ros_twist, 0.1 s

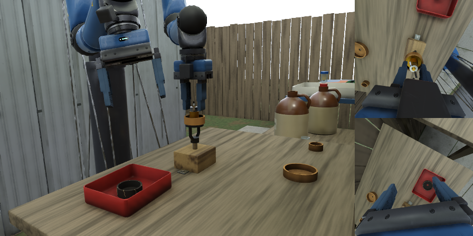R 522 -376 234, 31 -12 -94, -69 -71 -14, 94. L 467 -126 175, 0 0 -100, -99 -17 0, 35. Base. Camera 955 -736 303, -66 73 -20, 75 66 -4

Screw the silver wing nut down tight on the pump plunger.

right_twist: {linear: {x: 0.000, y: 0.000, z: 0.000}, angular: {x: 0.00, y: 0.00, z: 0.00}}
right_gripper: {position: 0.094}
left_twist: {linear: {x: 0.000, y: 0.000, z: 0.000}, angular: {x: 0.00, y: 0.00, z: 0.00}}
left_gripper: {position: 0.050}
cmd_vel: {linear: {x: 0.000, y: 0.000}, angular: {z: 0.00}}
